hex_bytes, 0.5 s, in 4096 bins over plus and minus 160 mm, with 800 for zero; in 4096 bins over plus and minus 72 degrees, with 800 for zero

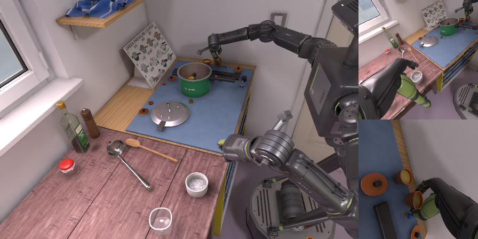R 198 803 1463, 40 91 9, -21 0 98, 49, tips 15 16 124, 24 79 125, 6 80 125, -10 40 62, -21 40 56. L 148 595 482, 21 94 27, 77 1 -63, 96, tips 15 12 123, 23 -106 124, 6 -106 125, -10 -40 66, -21 -39 60. Base. Camera 877, -5 67 74, 100 7 0

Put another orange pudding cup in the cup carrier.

9324AA3857DF7F97C6A6880080080080080080080080080080280B7D17F680D7CB8038047FF800800800000800800800800800800800800800800800800800800800800800800
